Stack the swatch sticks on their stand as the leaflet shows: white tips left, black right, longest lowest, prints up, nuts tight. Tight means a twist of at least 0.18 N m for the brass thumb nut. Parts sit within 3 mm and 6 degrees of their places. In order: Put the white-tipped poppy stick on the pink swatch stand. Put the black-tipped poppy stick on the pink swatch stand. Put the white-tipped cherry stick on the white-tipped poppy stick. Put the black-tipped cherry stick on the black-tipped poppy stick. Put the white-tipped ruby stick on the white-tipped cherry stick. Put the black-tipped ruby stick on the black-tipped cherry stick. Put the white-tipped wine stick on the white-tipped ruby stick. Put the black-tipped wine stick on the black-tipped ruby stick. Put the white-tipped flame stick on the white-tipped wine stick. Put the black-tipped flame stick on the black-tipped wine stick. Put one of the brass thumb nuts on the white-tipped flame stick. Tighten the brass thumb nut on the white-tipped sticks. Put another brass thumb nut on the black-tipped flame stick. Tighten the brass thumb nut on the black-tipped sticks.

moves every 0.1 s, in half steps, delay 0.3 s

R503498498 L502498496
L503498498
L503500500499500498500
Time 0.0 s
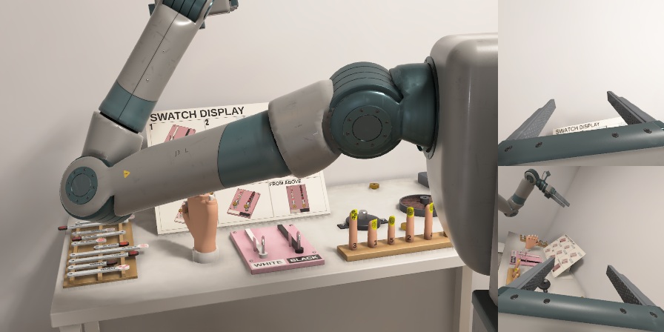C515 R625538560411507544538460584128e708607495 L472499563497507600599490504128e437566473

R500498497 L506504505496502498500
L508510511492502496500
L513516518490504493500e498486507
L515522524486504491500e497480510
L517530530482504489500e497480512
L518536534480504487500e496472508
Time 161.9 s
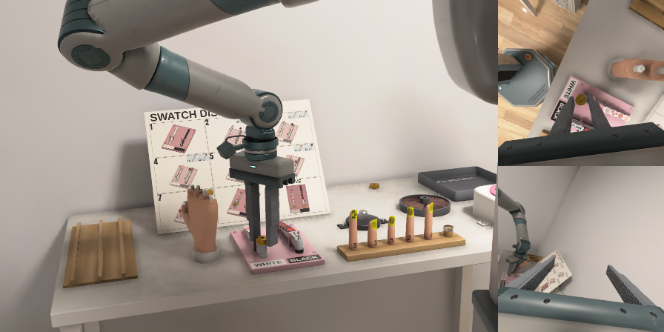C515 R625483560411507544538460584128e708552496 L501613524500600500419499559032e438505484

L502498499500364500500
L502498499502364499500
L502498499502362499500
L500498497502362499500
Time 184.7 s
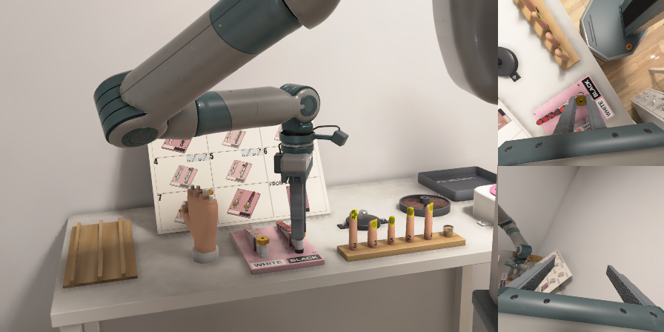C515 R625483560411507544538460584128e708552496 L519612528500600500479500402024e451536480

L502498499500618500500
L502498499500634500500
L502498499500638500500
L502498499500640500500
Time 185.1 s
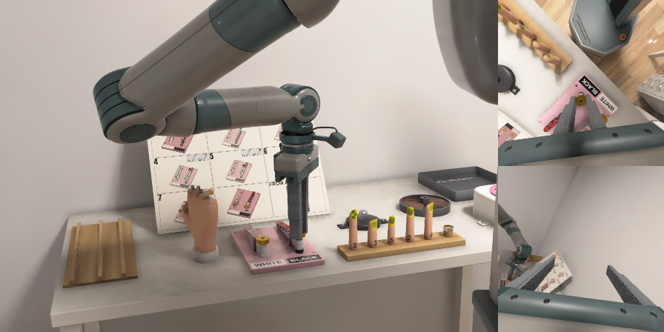C515 R625483560411507544538460584128e708552496 L519612528500600500451500413024e450535481

L502498499500640500500
L502498499500642500500e495470526
L502498499500642500500
L502498499500642500500
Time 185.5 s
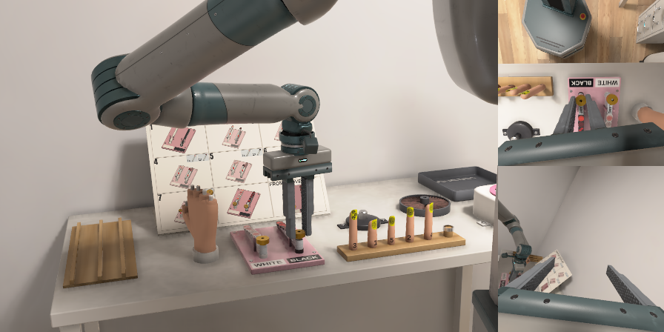C515 R625483560411507544538460584128e708552496 L519612528500600500403500474024e448530484

L500498497500640500500
L500498497500640500500
L500498497500640500500
L500498497501642502500
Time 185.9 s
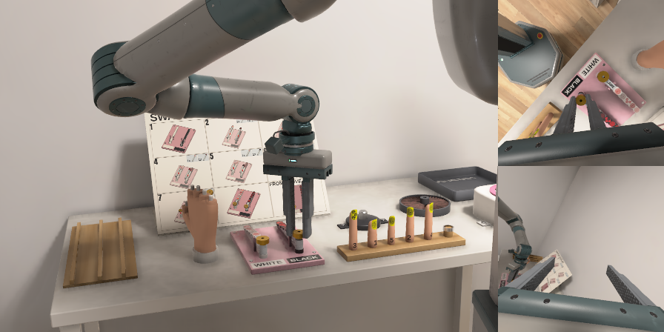C515 R625483560411507544538460584128e708553496 L519612529500600500415500553023e447525488

L500498497501642502500
L502498499501642502500
L500498500501640502500
L500498500500640500500
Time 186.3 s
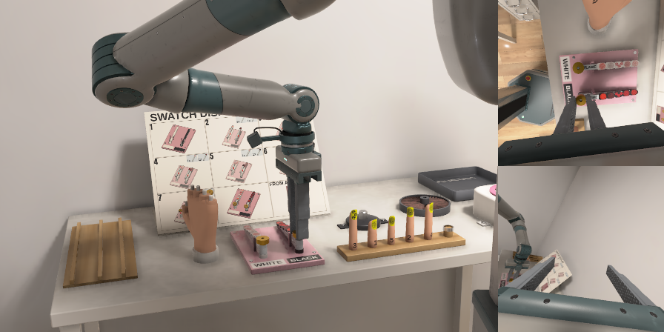C515 R625483560411507544538460584128e708552496 L519612528500600500481500598023e447522490

L500498500500642500500e500476520
L500498500500642500500
L500498500501642502500
L500498500500640500500
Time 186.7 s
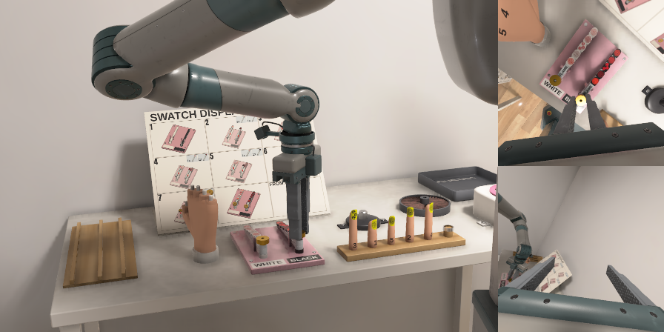C515 R625483560411507544538460584128e708552496 L519612528500600500559500581023e447519493

L500498500500640500500
L500498500502636499500
L502498499502600499500
L502498499502556499500
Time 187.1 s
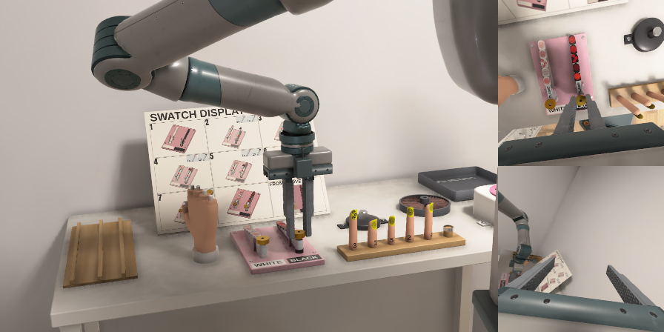C515 R625483560411507544538460584128e708552495 L519612528500600499599500512023e447515496

hold
hold
hold
hold
